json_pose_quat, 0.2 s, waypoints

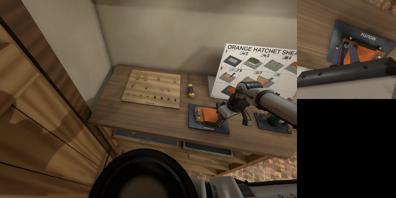R 532 -396 49, 0 0 -100, -30 95 0, 15. Base. Camera 244 -6 640, 61 -5 -79, -9 -100 0
{"arm": {"position": [0.532, -0.396, 0.049], "rotation": [0.001, -0.150, 0.989, -0.002], "gripper": 0.015}, "base": [0.000, 0.000, 0.000]}

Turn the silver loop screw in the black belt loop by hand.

{"arm": {"position": [0.532, -0.395, 0.051], "rotation": [0.001, -0.238, 0.971, -0.002]}}
